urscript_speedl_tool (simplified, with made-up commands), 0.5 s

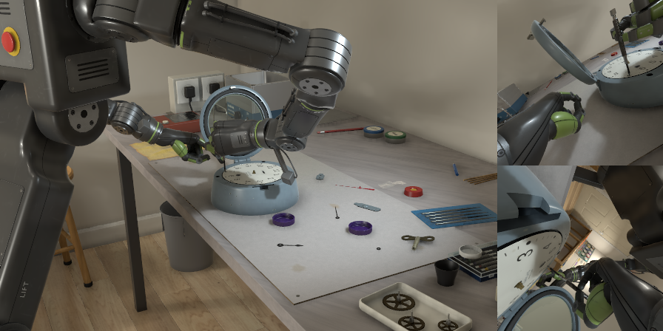R -84 410 1378, -33 10 94, -93 14 -35, 0, tips 17 36 107, 19 52 107, 7 45 63, -10 43 56, -22 42 51. L -150 528 1491, 36 93 -9, -88 31 -36, 0, tips 33 -78 94, 29 -110 122, 5 -40 64, -10 -38 59, -22 -37 54. Base. Camera 554, -1 33 94, 100 4 0

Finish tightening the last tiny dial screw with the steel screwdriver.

right: speedl(in_tool([-0.001, -0.003, 0.002, 0.44, 0.07, 0.04]), a=5)
right: rq_move(255)
right: set_thumb([0.000, 0.000, 0.000])
right: set_index([0.000, 0.000, 0.000])
right: set_middle([0.000, 0.000, 0.000])
right: set_ring([0.000, 0.000, 0.000])
right: set_little([0.000, 0.000, 0.000])
left: speedl(in_tool([0.000, 0.000, 0.000, 0.00, 0.00, 0.00]), a=5)
left: rq_move(255)
left: set_thumb([0.000, 0.000, 0.000])
left: set_index([0.000, 0.000, 0.000])
left: set_middle([0.000, 0.000, 0.000])
left: set_ring([0.000, 0.000, 0.000])
left: set_little([0.000, 0.000, 0.000])
set_base([0.000, 0.000, 0.000])
